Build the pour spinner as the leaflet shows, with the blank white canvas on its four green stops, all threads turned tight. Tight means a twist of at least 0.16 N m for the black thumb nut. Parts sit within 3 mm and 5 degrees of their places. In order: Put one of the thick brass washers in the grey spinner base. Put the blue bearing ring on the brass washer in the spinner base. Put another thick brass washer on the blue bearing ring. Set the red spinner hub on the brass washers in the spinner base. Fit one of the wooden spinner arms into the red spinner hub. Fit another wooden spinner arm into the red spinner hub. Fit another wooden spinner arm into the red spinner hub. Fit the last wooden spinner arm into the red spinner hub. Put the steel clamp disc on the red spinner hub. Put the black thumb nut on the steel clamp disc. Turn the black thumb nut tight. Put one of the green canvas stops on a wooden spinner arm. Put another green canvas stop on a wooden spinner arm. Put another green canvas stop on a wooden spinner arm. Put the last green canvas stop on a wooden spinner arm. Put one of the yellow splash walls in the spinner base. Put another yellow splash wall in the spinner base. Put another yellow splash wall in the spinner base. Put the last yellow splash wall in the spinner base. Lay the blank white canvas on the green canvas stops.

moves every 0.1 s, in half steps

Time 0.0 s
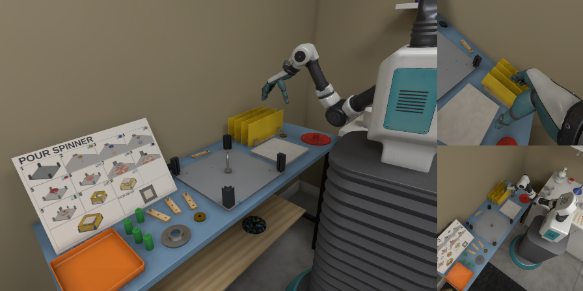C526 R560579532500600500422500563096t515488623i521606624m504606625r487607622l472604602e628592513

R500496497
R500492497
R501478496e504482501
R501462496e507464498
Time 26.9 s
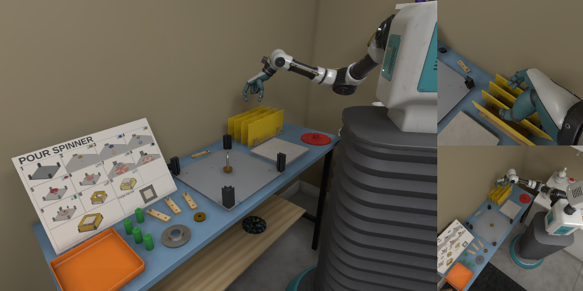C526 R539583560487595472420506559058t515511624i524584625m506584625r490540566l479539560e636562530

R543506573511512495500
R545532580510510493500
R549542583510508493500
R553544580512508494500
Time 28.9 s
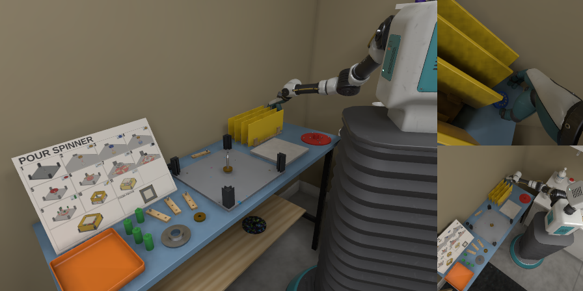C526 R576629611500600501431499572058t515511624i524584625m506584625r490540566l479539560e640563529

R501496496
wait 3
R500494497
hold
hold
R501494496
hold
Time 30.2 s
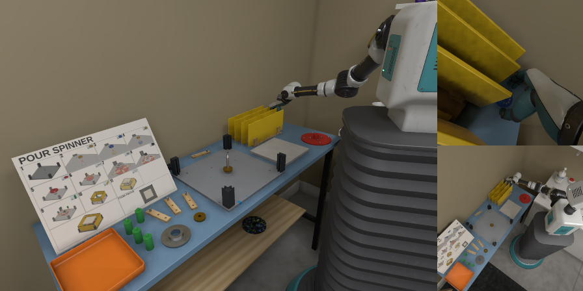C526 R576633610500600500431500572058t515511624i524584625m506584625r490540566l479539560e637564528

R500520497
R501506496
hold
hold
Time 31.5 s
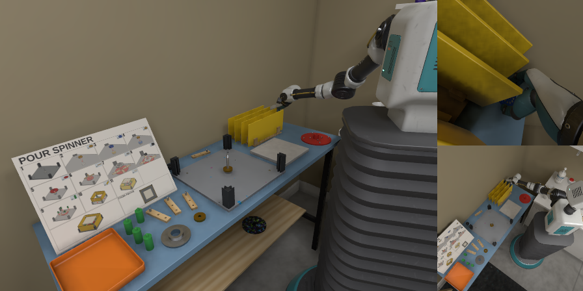C526 R576637610500600500431500572040t515520624i523575625m506576625r490540563l479539557e634565527

Rr500500497l501500498
Rr500500497l500500498
R502486497l500500498
R501470498i500492499r500501497l500500498
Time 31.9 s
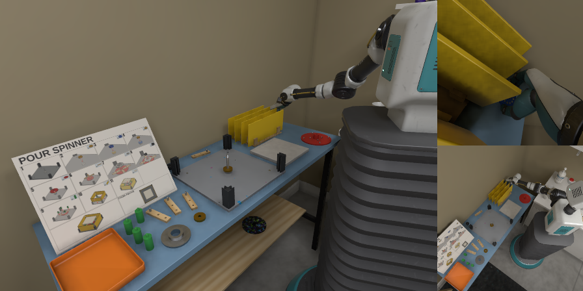C526 R576635610500600500431500572040t515520624i523574625m506575625r490540559l479540553e635565527

R503442500
R503416500l500501498
R502400497
R501398496r499501499
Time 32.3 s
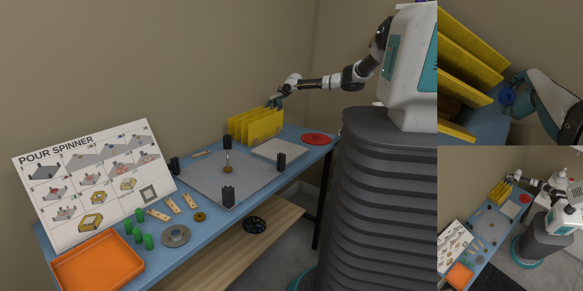C526 R576619610500600500431500572040t515520624i524574625m507575625r491541557l479541552e645559531

R501396496
R500396497
R493412485498498499500r500501499l500501499
R484438468495498496500
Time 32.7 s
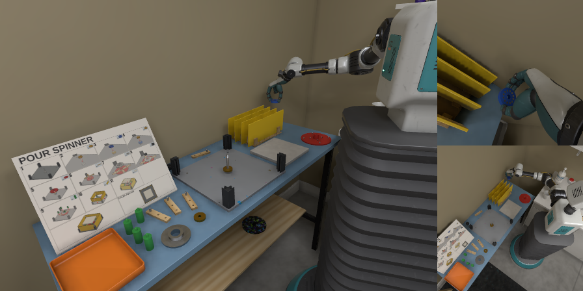C526 R575600608501600500430501572040t515520624i524574625m507575625r490542556l478541551e654544538

R472464447495496494500
R457484429493496492500
R457494429495496494500
R464496444496496495500
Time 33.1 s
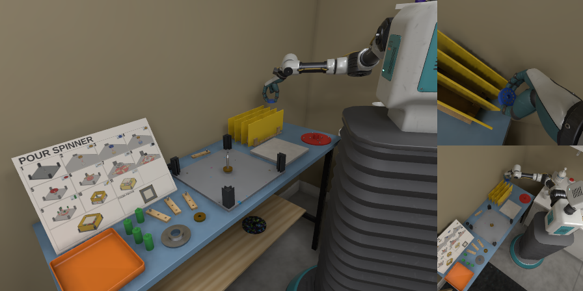C526 R568597595505600496429507570040t515520624i524574625m507575625r490542556l478542550e652545538

R480494466
R492494484
R499496494
hold
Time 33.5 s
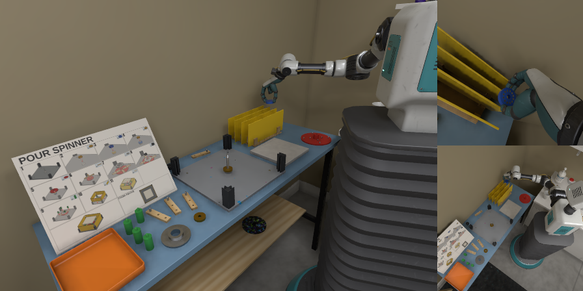C526 R566597592506600495428508569040t515520624i524574625m507575625r490542556l478542550e651548537

hold
hold
hold
R501498498
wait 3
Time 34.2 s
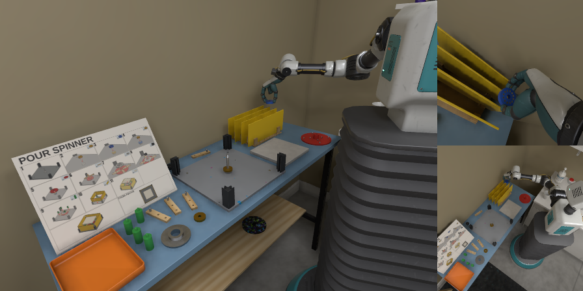C526 R566597593506600495428508569040t515520624i524574625m507575625r490542556l478542550e651549537

R500496497 B500504504
B498514514
B495527529
B493540542
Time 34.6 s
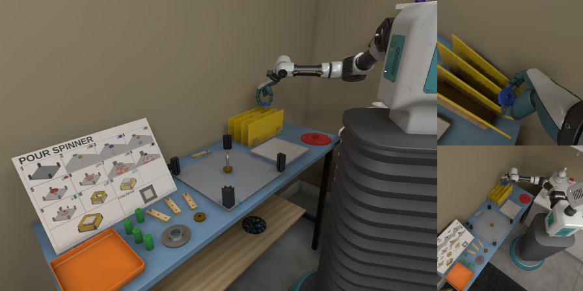C526 R558598585506600495425508566040t515520624i524574625m507575625r490542556l478542550e645548532

B492549550
B491553554
B491551553
R505500506500500500500 B492544546
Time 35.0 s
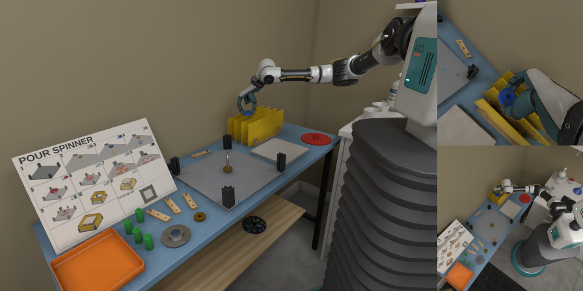C526 R531596548507600497416508553040t515520624i524574625m507575625r490542556l478542550e625549511

B494533535
B497519521
R502502507
hold
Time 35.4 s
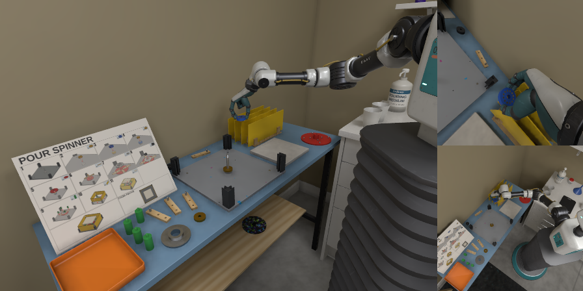C526 R521597532507600498412508547040t515520624i524574625m507575625r490542556l478542550e617549500

hold
Rt502517496i498492499m499491498r500501500
hold
hold
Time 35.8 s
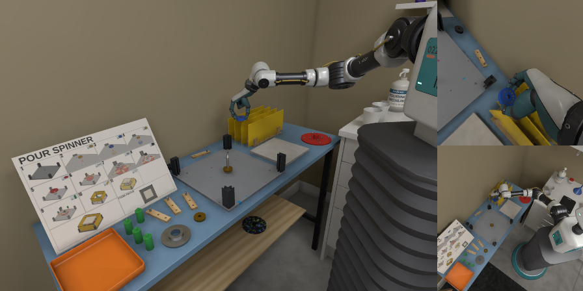C526 R521597533507600497412508547040t516520624i523574626m506575625r490543556l478542550e618549501

hold
hold
hold
R496510482
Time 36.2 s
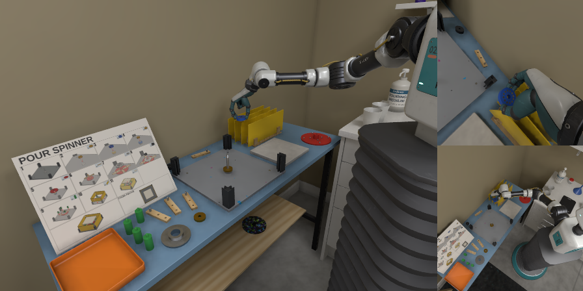C526 R521597532507600497412508547040t516520624i523575626m506575625r490543556l478542550e618549501

R488524459502502501500
R477538429
R470542409504504501500t500517497
R464536397504506501500
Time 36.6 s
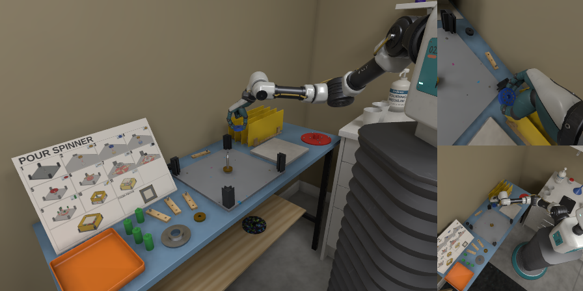C526 R516606517507600499413506550040t516520624i523574626m506575625r490543556l478542550e614563492

R462524393503506502500
R462510393502508504500
R465500392502510507500
R467488392501510506500
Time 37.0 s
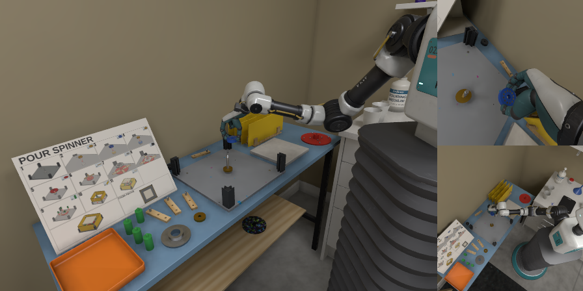C526 R508608495503600500417502555040t515520624i523574626m506575625r490543556l478542550e605579471

R470482392501512506500
R477486406499512504500
R484498424500510503500
R491516454
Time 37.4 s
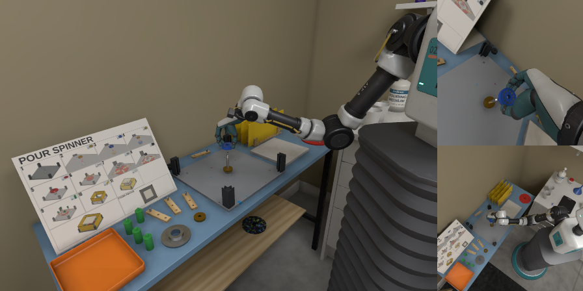C526 R503607476500600500421500561040t515520624i523574626m506575625r490543556l478542550e597586450

R499528482500502500500
R502522497
Rt500517496i500492498
hold
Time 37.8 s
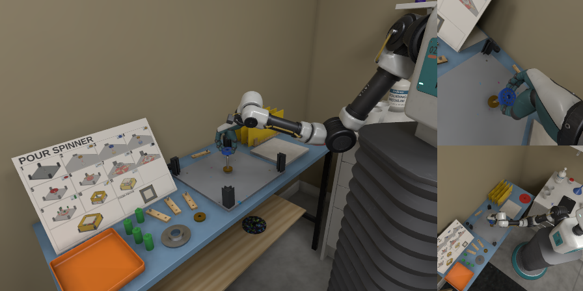C526 R503611476501600500421500562040t515520624i524574625m506575625r490543556l478542550e597587447

hold
R501502496
R499510494
R499516494
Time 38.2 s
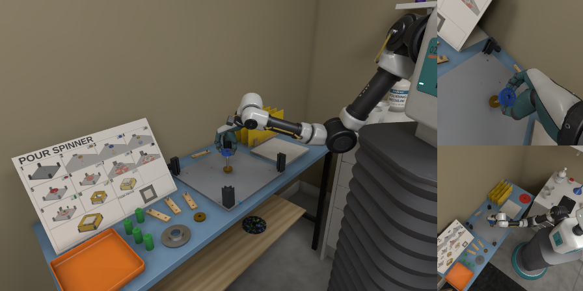C526 R502612475500600500421500562040t515520624i524574625m506575625r490543556l478542550e597588446

R500518497
R501528498
R501538498
R502550497
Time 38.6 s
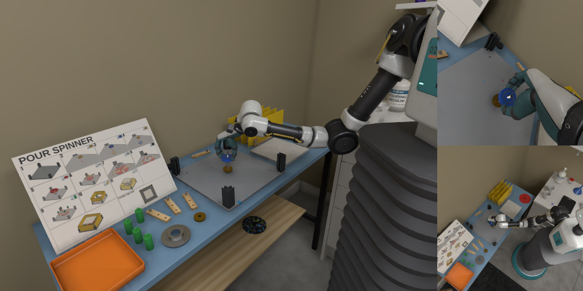C526 R502618475501600500421501562040t514520624i524574625m506575625r490543556l478542550e598588445

R502554497
R501546498
R501530498
R501514498
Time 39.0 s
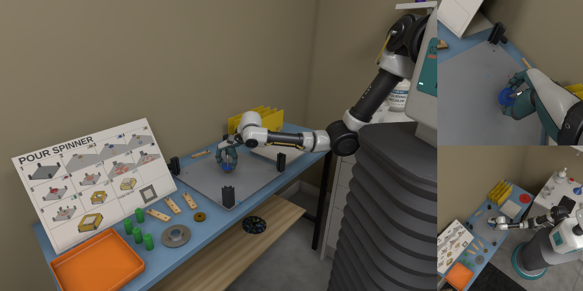C526 R503629475501600500421501562040t514520624i524574625m506575625r490543556l478542550e600589444

hold
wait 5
R500498500
hold
hold
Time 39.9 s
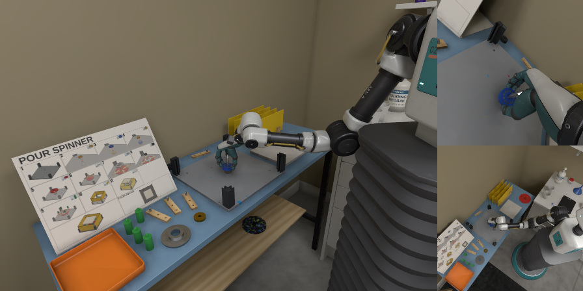C526 R502629475500600500421500562040t514520624i524574625m506575625r490543556l478542550e600589444

hold
Rt501509499i499496500m500495499
Rt499500500i500499500m500499500
Rt500498500i500502500m500502500
Rt500496500i500504500m500504500
Rt501492500i500509500m500509500r500499502l500499501
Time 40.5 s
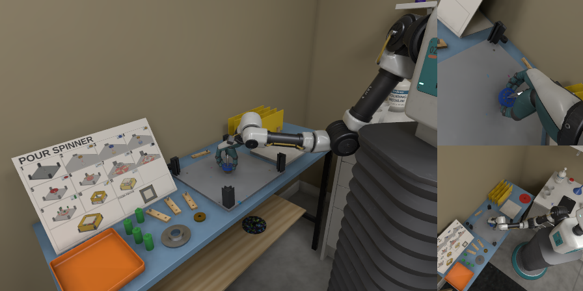C526 R502629476501600500421500562046t514516624i524577625m506578625r490543556l478542550e600589444

Rt501492500r500497504l501498505
Rt501495500m500504500r500499505l500499504
Rr500499503l501498504
R501486498r500500502l500499504
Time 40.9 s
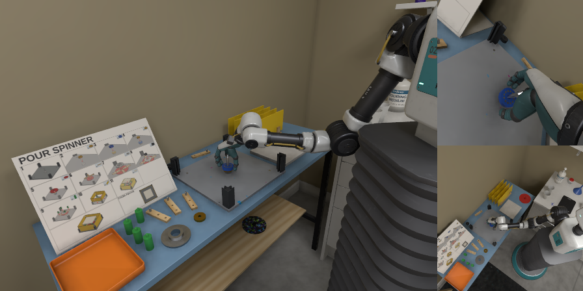C526 R502629475501600500421500562059t515510624i524583625m506584626r490541561l478539555e600589444

R501466498r500500502l501499504
R501452498r500500502l500501503
R502450497r500500502l501500502
R502460497r500500502l500500501
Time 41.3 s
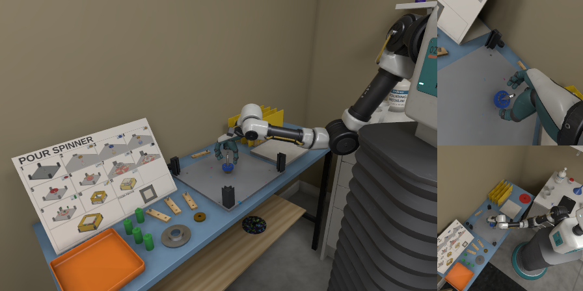C526 R503621475500600500421500562059t515510624i524583625m506584626r490541563l479539559e599589445

R501478498r500500502
Rr500500502
hold
Rr500499501
Ri500501500m500499500
Rt500495501i498507501m500488496
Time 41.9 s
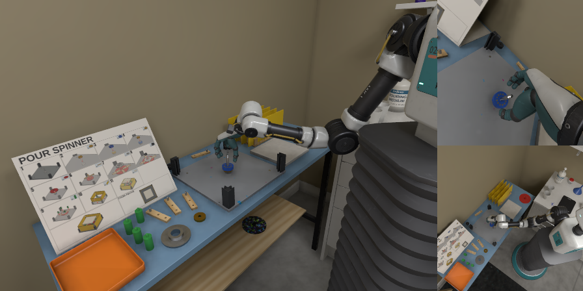C526 R502619475500600500421500562059t515510624i524583625m506584626r490540566l478539559e599588445

Rt500487501i495515501m499470480
Rt500481499i493519499m500464462
Rt500483498i494515498m501473458
Ri496507498m501488472
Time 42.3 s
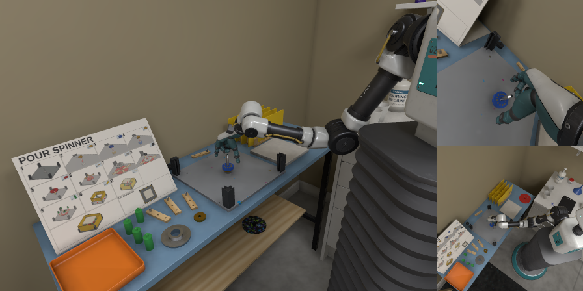C526 R503619475500600500421500562068t515492624i517603625m505546590r490540566l478539559e599588445

hold
Rm500499494
Rm500500495
R498486486499496502500t500515501i499489501
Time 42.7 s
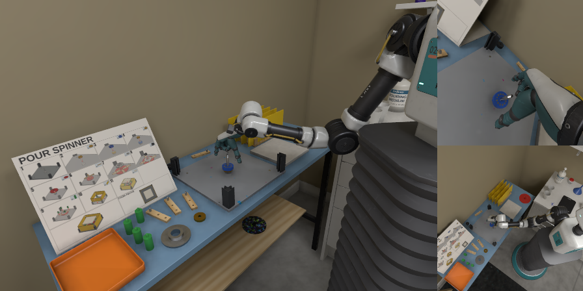C526 R503619475500600500421500562071t515488623i516605624m506543577r490540566l478539559e599588445

R489466465495486504500t500516500
R479458440492476507500t500514499i500486499
R474466424491470506500t500509493i500487490
R469476413488466506500t501511486i501486483
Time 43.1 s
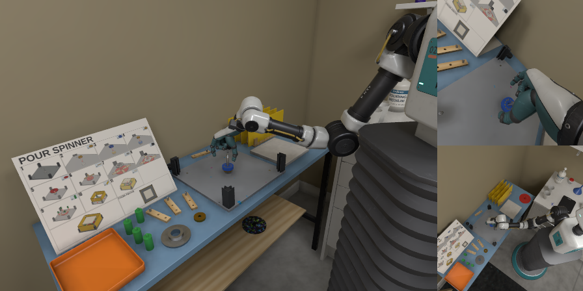C526 R498613464497600495413500549045t515505622i515588623m506543574r490540566l478539559e596589441

R468482412488464506500t501511491i500493494
R468486412486464505500t500507498i500496500m500500499r500500499l500500499
R469486410486464505500t500502494i500499495m500500501r500500501l501500500
R469486410485464504500t499502496i500497497m500501500r499500500
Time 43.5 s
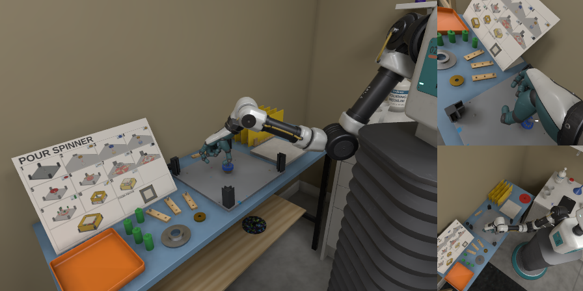C526 R491610446496599485403500524030t516516614i515578614m506543574r490540565l478539559e591587433

R468486412485464504500t500506495i501495497m500500497r500501498l500501498
R468488412486466502500t499498500i500501500m501500500r500501500l500500501
R468490412486466502500t500502500i500497498m500500499r500500499l500500499
R468504412486466499500t500496501i500503500m500500502r500500501l500500501
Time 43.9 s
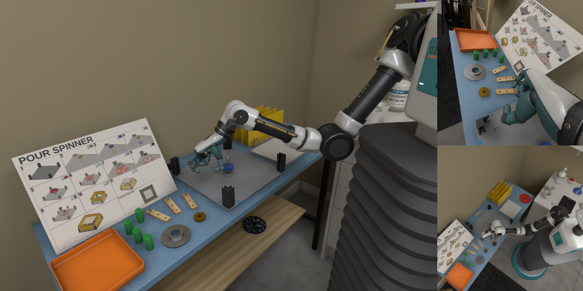C526 R484608427500597474400500499028t515517609i516576610m506543573r490541565l479539559e584584427

R468526415486466499500t500502499i500498499m500500499r500500499l500500499
R473554428488470499500t500498500i500502499m500500501r500500501l500500501
R480580449493480500500t500503499i500497498m500500499r500500499l501500499
R491592471494488501500t501506499i501494498m500500497r500500497l501500497
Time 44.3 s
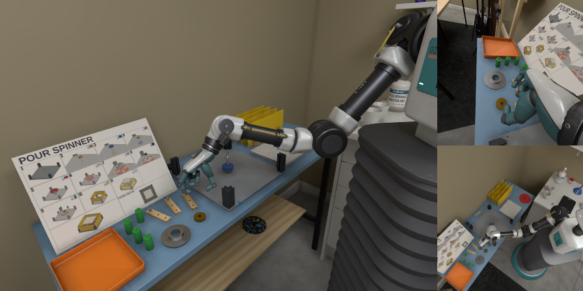C526 R478619411508594467403500478028t515517609i516576609m506543573r490541565l479539559e576579423

R499590487t501508499i501493498r500500497l501501497
R501566498t500496498i499504499m500500502r500500502l500500502
R503532500i499507500r500500502l500500503
Ri499507500r500500502l500499502
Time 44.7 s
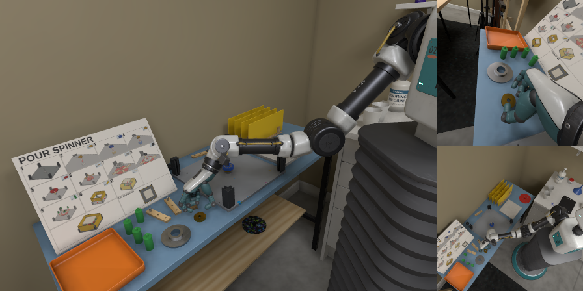C526 R478633410508594466403499475026t516518607i516576608m506543573r490540565l479539559e575578424

Rr500500501l500500501
R503496500
hold
hold
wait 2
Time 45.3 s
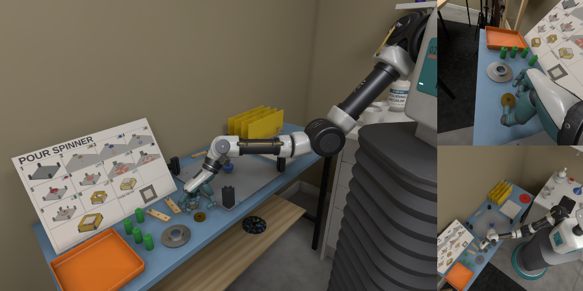C526 R478633410508594466403499476030t516515607i516578608m506544574r490540566l479539559e575578424

R503514500503500500500
R504532501
R503536500
R502526501
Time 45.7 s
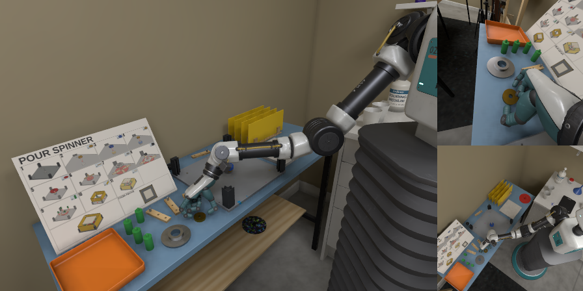C526 R478640410508594467403500476030t516515607i516578608m506544574r490540566l479539559e574577424

R503512500
hold
hold
Rt501505499i501494500
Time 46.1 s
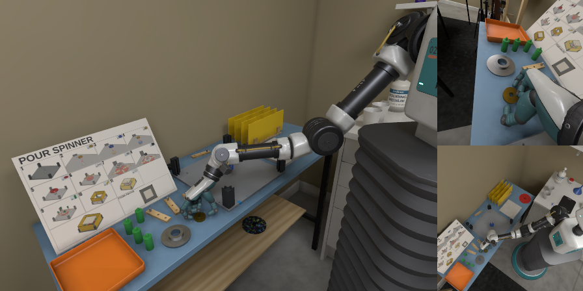C526 R478641411508594467403500476030t516515607i516578608m506544574r490540566l479539559e574577424

Rt502512499i502488500
Ri502488500
Rt501507500i500500499
Rt500500499i500499498m500500499l500500499
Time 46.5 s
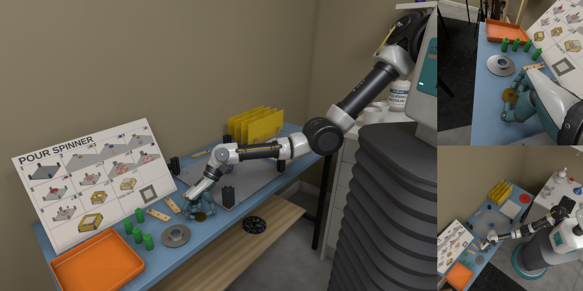C526 R478641411508594467403500476020t517522607i517571609m506544574r490540566l479539559e574577424

R501498498t499502498i500496497m500500497r500500497l500500497
Rt499502498i501492497l501500497
Rt500504499i501494499m500500497r500500497
Rt501507499i501493499m500500497r500500497l501501498
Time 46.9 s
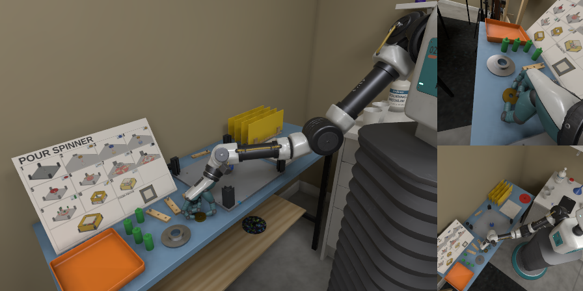C526 R478641411508594467403500476021t516522606i517571607m506544571r490540563l479539556e574577424

Rm500500497l501501498
Ri501492498m500500497r500500497l500500498
Rt500508498m500500497r500500497l500500498
hold
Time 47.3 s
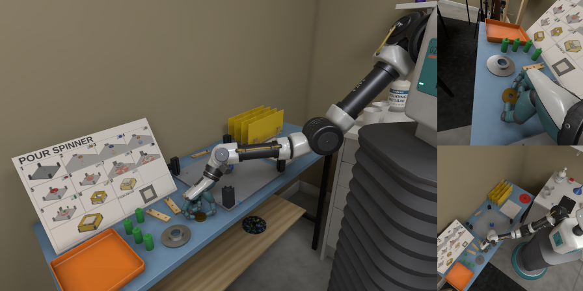C526 R478641411508594467403500476020t517522607i517571608m506544567r490540559l479540554e574577424

R501490498m500500497r500501497l500501498
R501478498
R501450498
R503420500t501508497m500501498r499501499l500501499
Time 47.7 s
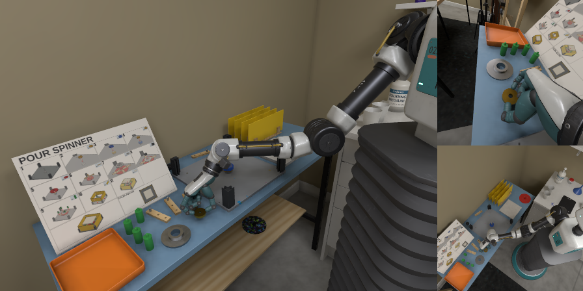C526 R478636411508594467403500476020t516522607i517570608m506544565r491541557l479541552e575578424

R506402509
R512394524
R520404547500502500500r500501499
R528424570498504499500
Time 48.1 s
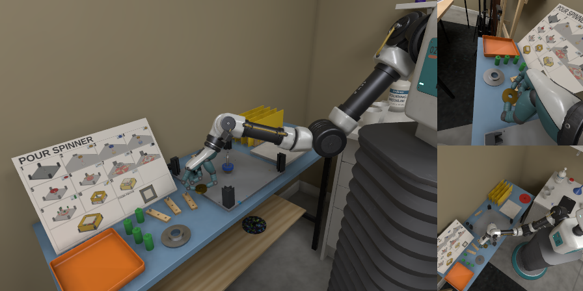C526 R481615418507594467403499477021t517522607i517571608m506545563r490542556l478542551e578580427

R534450589500504497500
R539470600501504498500
R542486602500506500500
R541494599500506500500
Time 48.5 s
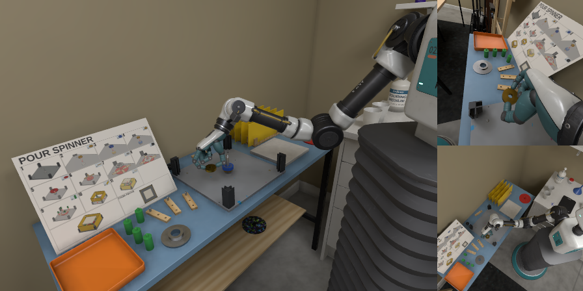C526 R489610439506594467402500481021t517522607i517571608m506545563r490542556l478542551e584582444

R542494602500506500500
R541494604500506500500
R540498601500506500500
R540502601
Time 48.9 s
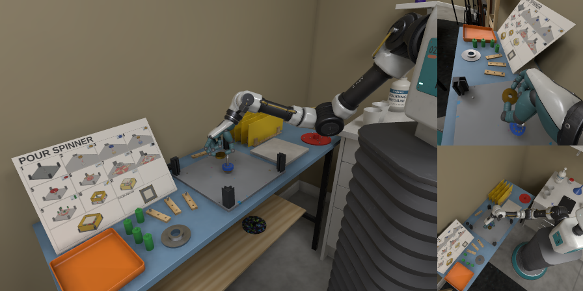C526 R497610461505594467401500485021t517522607i517571608m506545563r490542556l478542551e594580464

R537512592500504500500
R532524578500504500500
R522526551500504500500
hold
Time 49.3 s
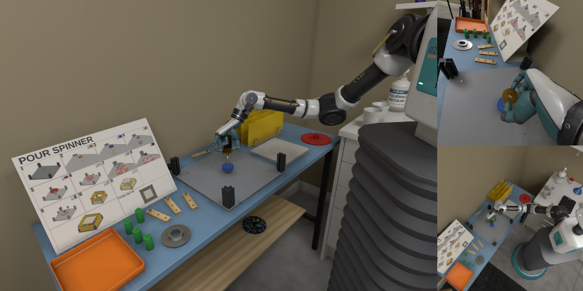C526 R503614475505594466401500487021t517522607i517571608m506545563r490542556l478542551e602575476

R503500502
hold
hold
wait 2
R501496496
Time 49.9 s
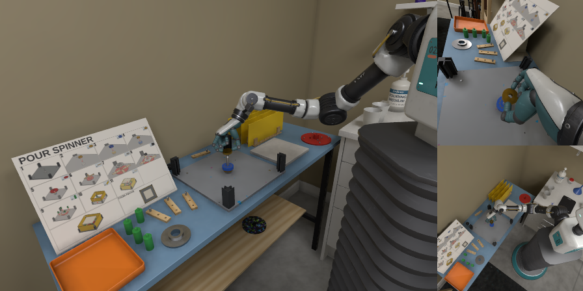C526 R503615476504594467401500488021t517522607i517571608m506545563r490542556l478542551e602574477

hold
hold
hold
R500502497496500502500
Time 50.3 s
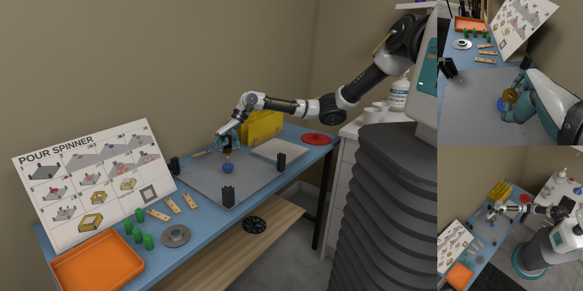C526 R503615475504594467401500488021t517522607i517571608m506545563r490542556l478542551e602575476

R497510498495500504500
R498514499
R500514497
R501520496
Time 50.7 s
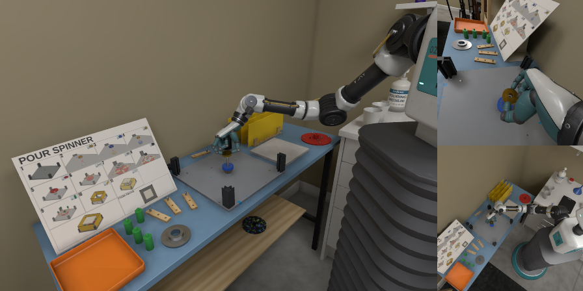C526 R502618475503593464401498488021t518522607i517571608m506545563r490542556l478542551e602575476

R501530496
R500540497
R500548497
R500544497
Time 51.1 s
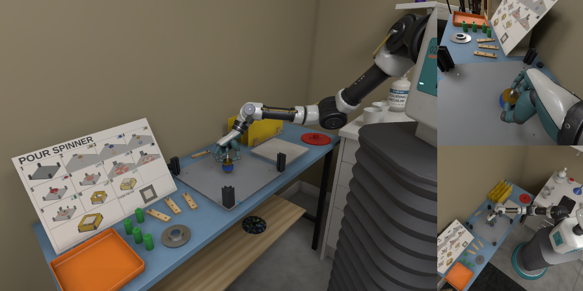C526 R503628475503593464401499488021t517522607i517571608m506545563r490542556l478542551e601577473

R497528498
R498514496
hold
hold
hold
